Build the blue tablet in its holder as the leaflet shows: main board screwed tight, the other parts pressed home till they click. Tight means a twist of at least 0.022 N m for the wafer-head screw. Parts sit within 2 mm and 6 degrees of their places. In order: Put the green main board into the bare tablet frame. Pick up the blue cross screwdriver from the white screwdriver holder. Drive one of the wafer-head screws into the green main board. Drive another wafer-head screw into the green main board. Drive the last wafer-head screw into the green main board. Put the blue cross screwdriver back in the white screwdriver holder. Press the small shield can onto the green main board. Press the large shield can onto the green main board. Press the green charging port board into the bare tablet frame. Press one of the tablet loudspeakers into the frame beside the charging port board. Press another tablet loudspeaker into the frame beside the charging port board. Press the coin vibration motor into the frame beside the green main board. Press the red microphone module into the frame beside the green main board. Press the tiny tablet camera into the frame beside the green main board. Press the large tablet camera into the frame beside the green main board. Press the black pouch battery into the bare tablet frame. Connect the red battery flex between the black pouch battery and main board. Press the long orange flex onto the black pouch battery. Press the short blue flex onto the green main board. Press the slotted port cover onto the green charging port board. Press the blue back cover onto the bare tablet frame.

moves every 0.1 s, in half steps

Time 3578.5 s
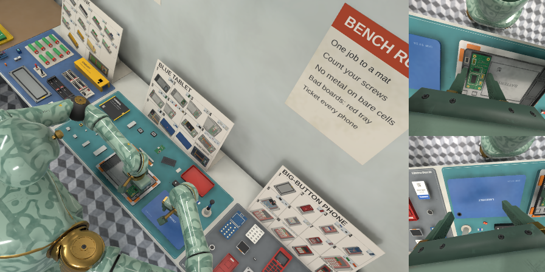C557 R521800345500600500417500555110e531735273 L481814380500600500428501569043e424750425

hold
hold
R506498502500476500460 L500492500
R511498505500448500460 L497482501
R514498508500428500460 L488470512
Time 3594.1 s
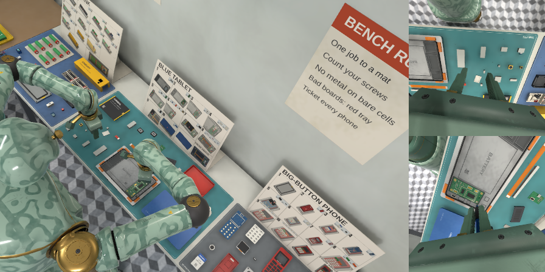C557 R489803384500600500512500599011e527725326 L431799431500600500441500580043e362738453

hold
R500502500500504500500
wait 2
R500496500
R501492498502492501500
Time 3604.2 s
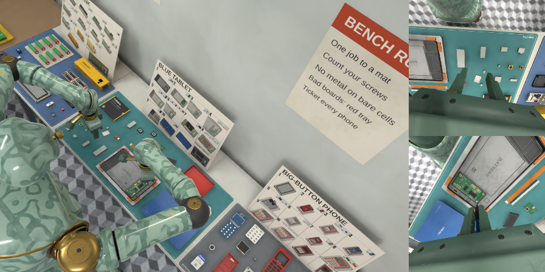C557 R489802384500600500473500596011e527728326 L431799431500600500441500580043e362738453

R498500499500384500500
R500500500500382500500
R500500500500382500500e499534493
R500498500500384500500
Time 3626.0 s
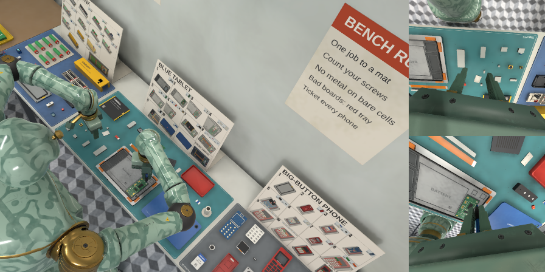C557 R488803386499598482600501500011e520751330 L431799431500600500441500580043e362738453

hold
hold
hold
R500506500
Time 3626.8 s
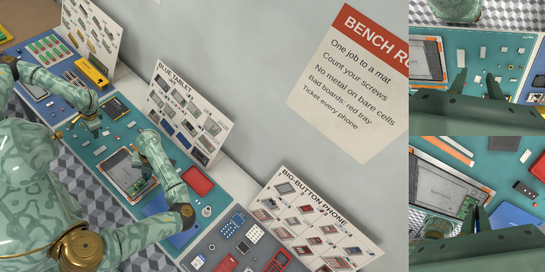C557 R489803386499599483600500494011e520751330 L431799431500600500441500580043e362738453

R503508499500536500500
R503508499500540500500
R503508499500540500500
R503506499500540500500
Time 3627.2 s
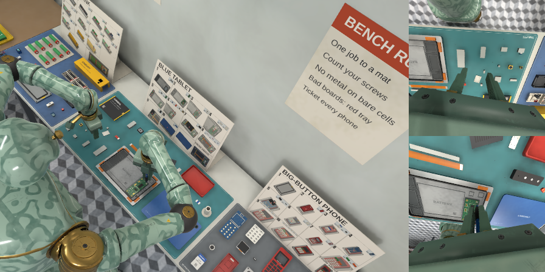C557 R489803386494598483594500467011e522749329 L431799431500600500441500580043e362738453

R503506499500540500500
R501506498501540498500
R502506496501540498500
R502506496503540499500
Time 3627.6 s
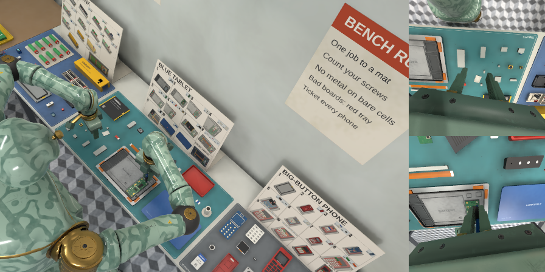C557 R489804385490598486581500442011e523748327 L431799431500600500441500580043e362738453

R503508497502540501500
R502508496500540500500
R501508498498540499500
R502508496498542499500
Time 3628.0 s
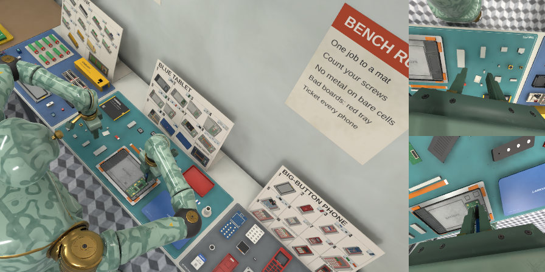C557 R490804385487598489564500423011e525747324 L431799431500600500441500580043e362738453

R502508496500532500500
R501508498501516498500
hold
hold
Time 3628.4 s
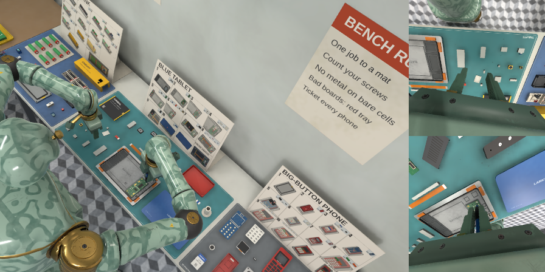C557 R490804385486598490552499415011e525747323 L431799431500600500441500580043e362738453

hold
hold
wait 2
R501508498500510500500
R502508496502524501500
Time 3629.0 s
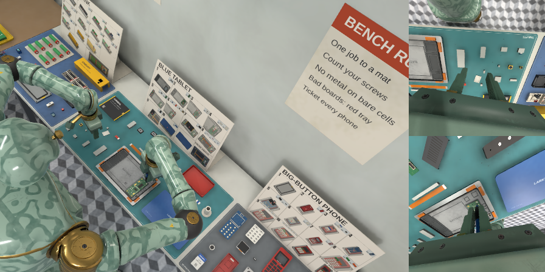C557 R490804385485598491550499414011e525747323 L431799431500600500441500580043e362738453

R502508496501536498500
R502508496501540498500
R502508496498540499500
R502508496498540499500
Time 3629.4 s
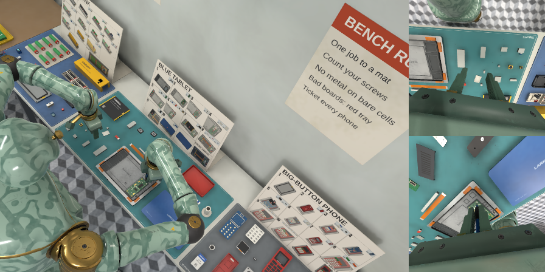C557 R490804384483598496525500403011e527746320 L431799431500600500441500580043e362738453

R502508496498540499500
R501508494501540498500
R501508494501540498500
R500508496498540499500
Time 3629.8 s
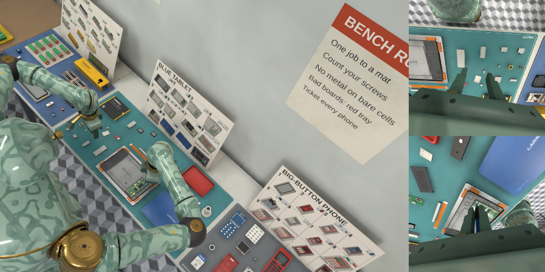C557 R490804384483599501497501400011e528745317 L431799431500600500441500580043e362738453

R500508496498540499500
R500508496498540499500
R500508496498540499500
R500508496498540499500
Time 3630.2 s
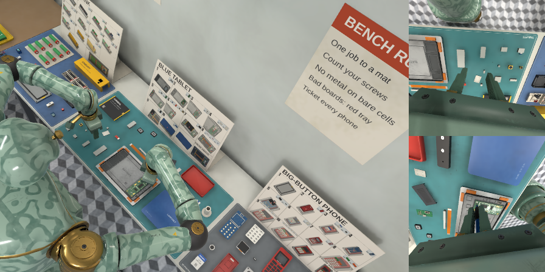C557 R490804384484599506468500405011e529745315 L431799431500600500441500580043e362738453

R500508496498532499500
hold
hold
hold
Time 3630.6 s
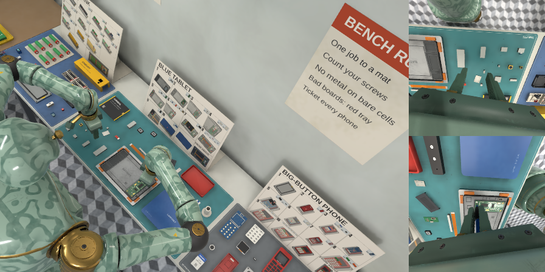C557 R490804383485599508455500410011e529744314 L431799431500600500441500580043e362738453

hold
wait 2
R499508497498510499500
R500508496498524499500
R498510495498536499500
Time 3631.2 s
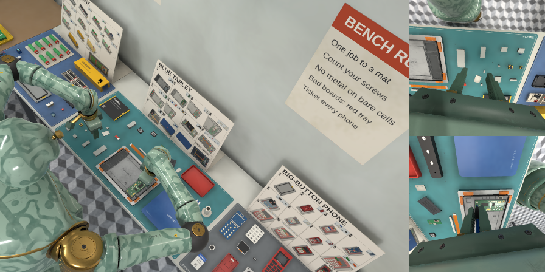C557 R490804383486599509446500416011e530744313 L431799431500600500441500580043e362738453

R498510495498540499500
R500510496497540501500
R498510495497540501500
R498510495498540499500
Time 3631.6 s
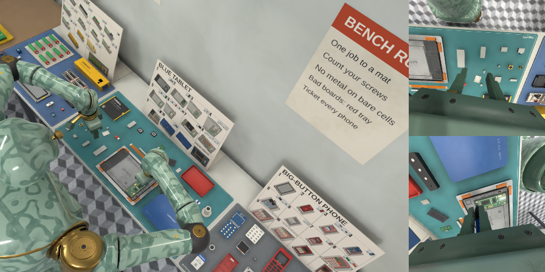C557 R490804383489598513424500435011e530743312 L431799431500600500441500580043e362738453

R498510495498540499500
R498510495497540501500
R498510495497540501500
R497510497497540501500
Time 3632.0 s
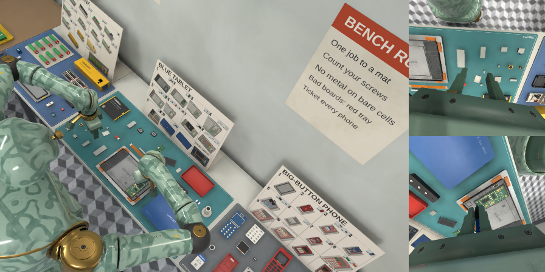C557 R489804382493598516409500459011e530742312 L431799431500600500441500580043e362738453

R497510497497540501500
R497510497497540501500
R497510497497540501500
R497510497498532499500
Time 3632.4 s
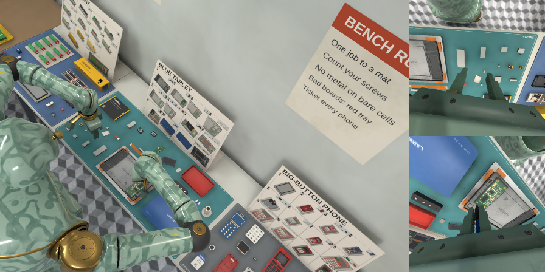C557 R489804382497598517401500486011e530741313 L431799431500600500441500580043e362738453

hold
R499510497497504501500
hold
hold
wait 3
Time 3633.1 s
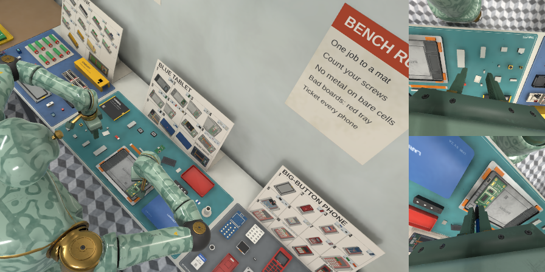C557 R489804382498598517400500490011e530741313 L431799431500600500441500580043e362738453

R499508497497510501500
R497508497497526501500
R494508498498536499500
R494508498498538499500
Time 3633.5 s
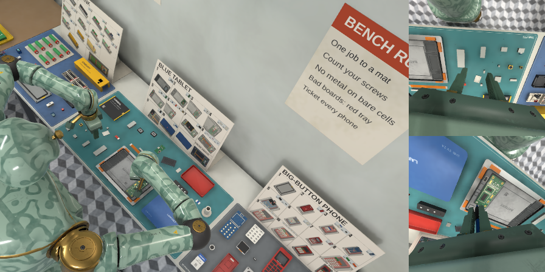C557 R488804382501598517400500505011e530740314 L431799431500600500441500580043e362738453

R496508498497540501500
R499508497498540504500
R496508498499540502500
R496508498497540501500
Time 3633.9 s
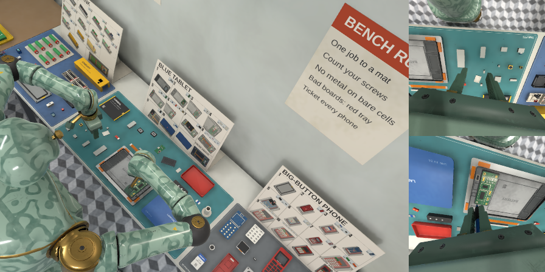C557 R488804382504599517405499530011e530739317 L431799431500600500441500580043e362738453

R496508498497540501500
R496508498499540502500
R496508498499540502500
R496508498499540502500
